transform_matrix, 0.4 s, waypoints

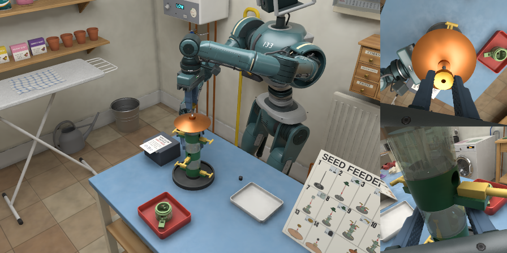R 548 269 1047, 25 95 -17, 97 -26 0, 57. L 548 266 1224, 0 0 -100, 76 65 0, 27. Base. Camera 911 1218 1788, -29 -79 -54, -93 36 -2
right matrix: 0.047 0.967 0.251 0.548 0.165 -0.255 0.953 0.269 0.985 -0.003 -0.172 1.047; gripper: 0.057
left matrix: -0.645 0.764 -0.004 0.548 0.764 0.645 0.001 0.266 0.003 -0.002 -1.000 1.224; gripper: 0.027
base: 0.000 0.000 0.000

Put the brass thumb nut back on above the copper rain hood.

right matrix: 0.048 0.967 0.251 0.548 0.163 -0.255 0.953 0.269 0.985 -0.005 -0.170 1.047; gripper: 0.049
left matrix: -0.658 0.753 -0.004 0.547 0.753 0.659 0.001 0.268 0.003 -0.002 -1.000 1.216; gripper: 0.018
